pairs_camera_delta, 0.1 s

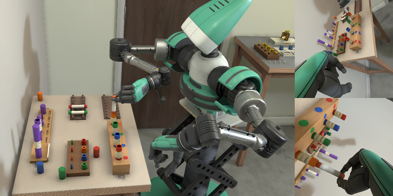R -125 -1 1294, -98 12 14, -6 51 -86, 3, tips 16 33 124, 16 58 126, 6 44 67, -10 41 60, -21 40 54. L 44 202 953, -23 89 40, 66 44 -61, 14, tips 15 -26 125, 15 -67 126, 6 -43 74, -10 -40 66, -22 -39 59. Base. Camera 843, 9 -85 -51

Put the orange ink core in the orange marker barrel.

R: position x=+0 y=+2 z=+1 grip=-2 thumb thumb_x=+1 thumb_y=+6 thumb_z=-1 index index_x=+1 index_y=-5 index_z=-2 middle middle_x=+0 middle_y=+0 middle_z=+0 ring ring_x=+0 ring_y=+0 ring_z=+0 little little_x=+0 little_y=+0 little_z=+0 | L: position x=+0 y=+0 z=+0 grip=-1 thumb thumb_x=-1 thumb_y=+0 thumb_z=+0 index index_x=+0 index_y=+0 index_z=+0 middle middle_x=+0 middle_y=+0 middle_z=+1 ring ring_x=+0 ring_y=+0 ring_z=+0 little little_x=+0 little_y=+0 little_z=+0 | base forward=+0 left=+0 turn_left=+0.0
